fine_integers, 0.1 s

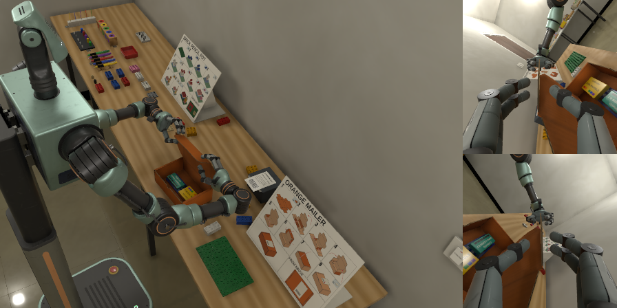R 519 -101 988, -1 100 0, 49 1 87, 31, tips 0 -25 145, 12 24 146, -12 24 147. L 518 86 989, 1 -100 0, -48 -1 -88, 30, tips 0 24 145, 12 -23 147, -12 -23 146. Base. Camera -148 -1055 2158, 47 55 -69, 80 -60 6
51940,-10052,98770,-4868,-19345,-19302,3129,0,-2467,14518,1152,2355,14637,-1151,2390,14670,51791,8585,98856,5101,-19409,19501,3016,0,2407,14531,1151,-2299,14668,-1152,-2339,14624,0,0,0

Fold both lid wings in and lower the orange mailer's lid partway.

51946,-10264,98759,-4865,-19323,-19319,3179,0,-2493,14515,1152,2390,14633,-1151,2463,14661,51806,8755,98838,5097,-19441,19471,3159,0,2463,14464,1152,-2357,14682,-1152,-2374,14619,4,-15,2
